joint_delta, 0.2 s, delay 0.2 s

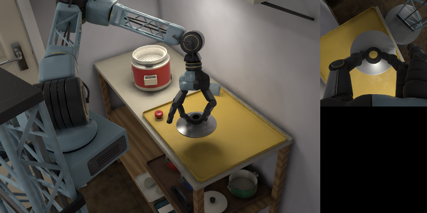R joints -52 77 -78 122 63 68 172, 520 -103 138, -29 -24 -93, -62 79 -1, 40, tips 0 -33 175, 30 98 175, 0 30 177, -30 96 175. Torso joints 584. Camera -299 -736 949, 57 57 -59, 66 -75 -8

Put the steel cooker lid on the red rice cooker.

R398467458471440529504485t500533487i500496501m500453477r500498501
